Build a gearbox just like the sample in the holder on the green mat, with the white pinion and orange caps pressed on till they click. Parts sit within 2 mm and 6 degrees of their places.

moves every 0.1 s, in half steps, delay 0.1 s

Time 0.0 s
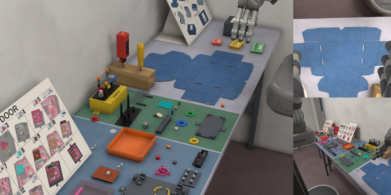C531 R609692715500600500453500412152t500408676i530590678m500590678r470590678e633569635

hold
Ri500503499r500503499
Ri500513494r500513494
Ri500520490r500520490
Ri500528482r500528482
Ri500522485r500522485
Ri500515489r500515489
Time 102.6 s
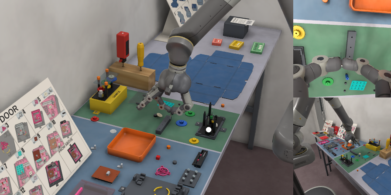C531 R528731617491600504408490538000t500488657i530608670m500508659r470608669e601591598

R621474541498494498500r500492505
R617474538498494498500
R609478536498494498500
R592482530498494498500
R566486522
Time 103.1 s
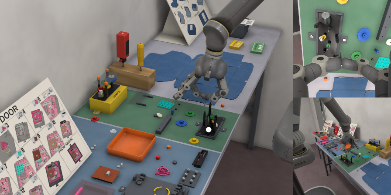C531 R560724628491600503406491532000t500488657i530602674m500508659r470599675e622582590

R539492513500498498500
R516496505
Rt500505498m500492496r500500499
Rt500502499m500495498
R500500500500500498500
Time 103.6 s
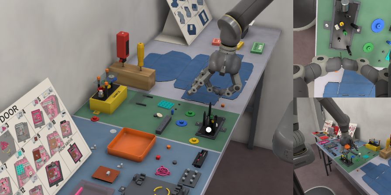C531 R570722631492600503405491530000t500488657i530602674m500508659r470598676e627580586

Rr500497501
Rt500503498
R498516498
R497542492
R495558488e486518549
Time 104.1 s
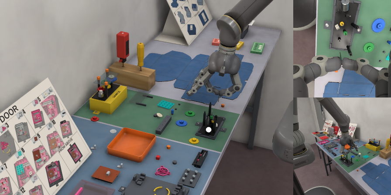C531 R570723631492600503405492530000t500487657i530602674m500508660r470595676e626581587

R495556490500500502500t500504498m500494496e484518547
R499538492t500505498m500493496e485512529
R500516496t500506497m500491495
Rm500491495
Rt500506497m500490495
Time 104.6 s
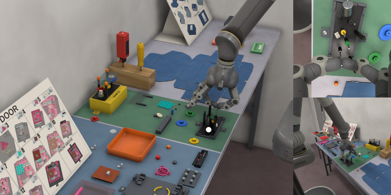C531 R569735629492600502405491530000t500487657i530601674m500508659r470595676e622585597

Rt500503498m500494497r500499501
R498502500
R498504502
R500506504502502500500
R502508504
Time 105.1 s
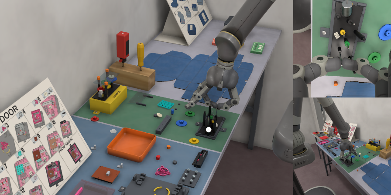C531 R568735629492600503405491530000t500487657i530601674m500508660r470594677e622585597

R500508502500500500500
R500506500
R500504500
Rt500505498m500493496r500501499
Rm500491495
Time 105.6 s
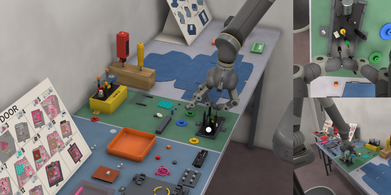C531 R569737630492600503405491530000t500487657i530601674m500508659r470594677e621586598

Rt500506498m500490495
Rt500507497m500489494
R500498498t500508496m500487492
R498490496
R499486494t500507497m500489494r500499500
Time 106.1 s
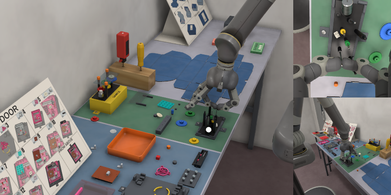C531 R569736630492600503405491530000t500488657i530601674m500508659r470595676e621585598

Rt500504499m500493497
Rt500503499m500494497
hold
hold
R502504502r500501500
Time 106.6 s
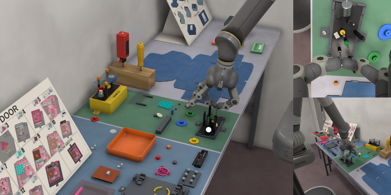C531 R568735629492600503405491530000t500487658i530601674m500508660r470594676e622585596

R502506504
R499508506
R500508504
R500506502
R500504500
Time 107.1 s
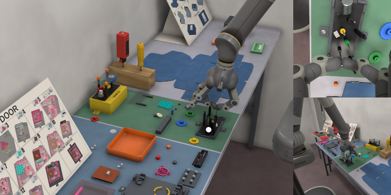C531 R569736630492600503405491530000t500487658i530601674m500508660r470595676e621585598

Rt500504498m500492496
Rt500505498m500491495
Rt500506497m500490494
Rm500488493
R500502498t500508496m500486492
R500494496
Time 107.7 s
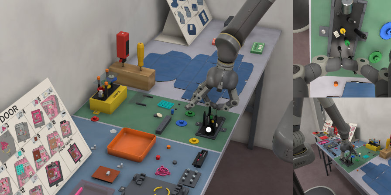C531 R569737630492600503405491530000t500488657i530601674m500508659r470595676e621586598

R499486494m500487492
Rt500505497m500491495r500499500
Rt500503499m500494497
hold
hold
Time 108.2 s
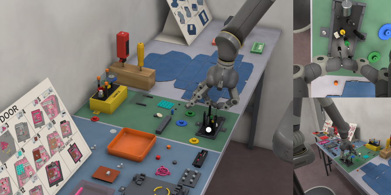C531 R568735629492600503405491530000t500487657i530601674m500508659r470594676e622585597

R500502500
R500504500
R500506502
R502508502
R500506502
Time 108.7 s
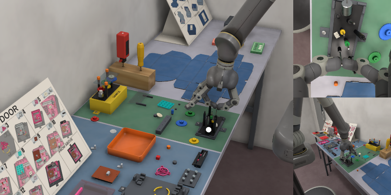C531 R569736629492600503405491530000t500487658i530601674m500508660r470594676e621585597

R500504500
hold
hold
hold
R500502500
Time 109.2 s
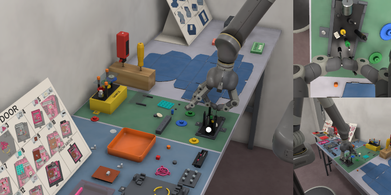C531 R569737630492600503405491530000t500487658i530601674m500508660r470594676e621586598

hold
R500502500
hold
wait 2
R500510500
R500518500
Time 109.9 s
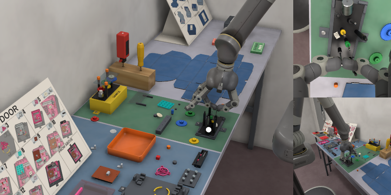C531 R569737630492600503405491530000t500487658i530601674m500508660r470594676e620586599

R500514502
hold
hold
hold
Rt500503498i500505497m500495497
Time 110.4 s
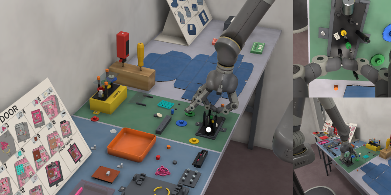C531 R569740630492600503405491530000t500487658i530601674m500508660r470594676e619587601

Rt500501499i500502499m500498499
R500498500t500499500i500501500m500501500
Rt500498500i500499500m500502500
Rt500496500m500503500
Rt500495500i500498501m500504499
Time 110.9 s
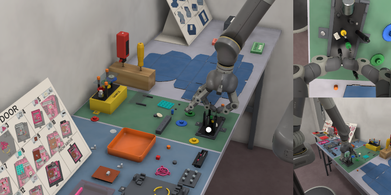C531 R569740630492600503405491530001t500486658i530602674m500510660r470594676e619587600

Rt500494500i500510494m500507500r500514493
Rt500497500i500516489m500505500r500517491
Ri500518488r500521488
Ri500513490r500515490
Ri500510492r500512491
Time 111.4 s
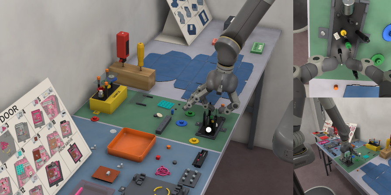C531 R569740630492600503405491530012t500481658i530614666m500516660r470609668e619587600

Ri500506495r500510492
Ri500504497
hold
hold
R500478500t500497500i500501499m500504500
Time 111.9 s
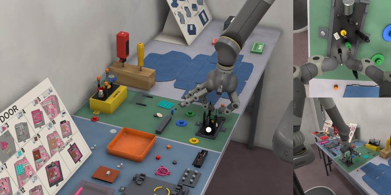C531 R569740630492600503405491530013t500481658i530624658m500517660r470624658e619587600

R498456500
R481446506498504500500
R456454516498506500500
R427490528498510498500
R409526534498512498500
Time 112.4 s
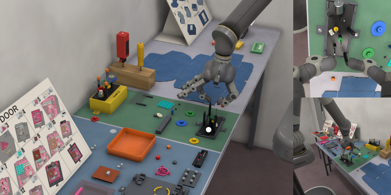C531 R564729631492600503406491533019t500478658i530623659m500520660r470624657e622584595

R400542537500514498500
R400542537500514498500
R409538532500512500500e435554549
R421534531502510500500
R440524523502508500500
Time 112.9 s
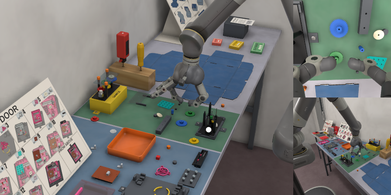C531 R538739641495600502410494544019t500478658i530623659m500520660r470624657e603597610

R459516514502506502500
R479508508
hold
R500500500
hold
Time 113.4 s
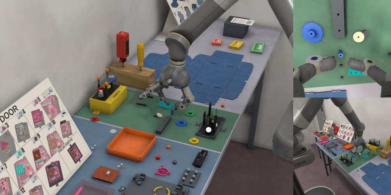C531 R529742644495600503413494548019t500478658i530623659m500520660r470624657e596603613

R502504500500500500500
R502518500
R500532498
R500536500
R500528500
